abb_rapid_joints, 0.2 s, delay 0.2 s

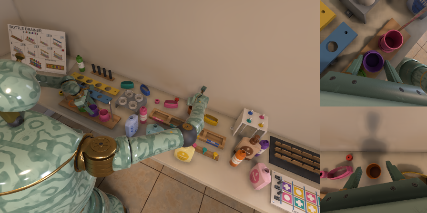R joints 82 61 -89 54 -92 43 -24, 642 -564 88, 64 0 -77, 1 -100 0, 70. L joints 88 32 -99 103 -117 64 -20, 472 42 58, 11 -39 -92, -96 -26 0, 61. Torso joints 341. Base. Camera -170 -433 902, 67 7 -74, 19 -98 8
T_ROB_R: MoveAbsJ [82.1,60.8,-89.2,53.8,-91.6,42.6,-23.5], vmax, fine, tool0;
T_ROB_R: g_MoveTo 69.9;
T_ROB_L: MoveAbsJ [88.0,31.9,-99.4,102.9,-116.8,63.8,-19.7], vmax, fine, tool0;
T_ROB_L: g_MoveTo 60.8;
Set_torso [341.0];
Set_base [0.0,0.0,0.0];

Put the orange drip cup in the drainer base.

T_ROB_R: MoveAbsJ [81.3,60.6,-89.2,53.9,-91.6,41.6,-22.8], vmax, fine, tool0;
T_ROB_L: MoveAbsJ [88.1,31.9,-99.4,102.7,-116.6,63.8,-19.8], vmax, fine, tool0;
T_ROB_L: g_MoveTo 65.8;
Set_base [-0.1,-0.2,0.0];
